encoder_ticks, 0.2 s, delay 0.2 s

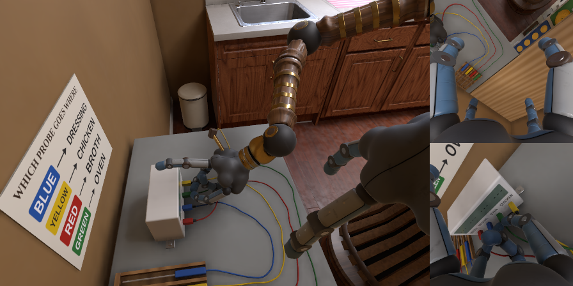R joints 34 69 -102 94 13 -67 -94, 888 -110 915, 80 -6 -59, -59 5 -81, 96, tips 0 -142 158, 9 4 175, 0 -26 114, -9 4 175. L joints 47 97 -79 106 100 -98 59, 659 197 1189, 1 -2 -100, -100 2 -1, 195, tips 0 110 179, 110 0 179, 0 -110 179, -110 0 179. Torso joints 362. Camera 875 302 1505, -10 -70 -70, -98 19 -5
2435,2833,886,3116,2194,1286,976,96,0,-142,158,9,4,175,0,-26,114,-9,4,175,2578,3153,1152,3249,3182,938,2724,195,0,110,179,110,0,179,0,-110,179,-110,0,179,362

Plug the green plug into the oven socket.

2432,2835,889,3104,2195,1294,973,96,0,-142,158,-5,-1,166,0,-26,114,5,-1,166,2577,3153,1152,3247,3182,938,2723,195,0,110,179,110,0,179,0,-110,179,-110,0,179,362
